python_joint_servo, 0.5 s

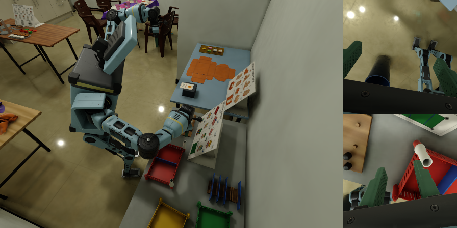R joints 107 44 -89 93 -95 86 -139, 537 -251 184, 0 0 -100, 15 -99 0, 42. L joints 14 125 25 97 126 -96 20, 412 434 483, 0 0 -100, 0 -100 0, 110. Torso joints 431. Base. Camera 372 -850 1070, 8 65 -75, 99 -12 0
right.servo_j([1.868, 0.775, -1.554, 1.628, -1.660, 1.505, -2.435])
right.gripper.move(0.042)
left.servo_j([0.239, 2.183, 0.445, 1.694, 2.199, -1.684, 0.356])
left.gripper.move(0.110)
torso.move(0.431)
base.move(0.000, 0.000, 0.000)

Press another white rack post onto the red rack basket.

right.servo_j([1.842, 0.458, -1.594, 1.455, -1.692, 1.466, -2.285])
left.servo_j([0.241, 2.183, 0.446, 1.693, 2.200, -1.686, 0.356])
torso.move(0.430)
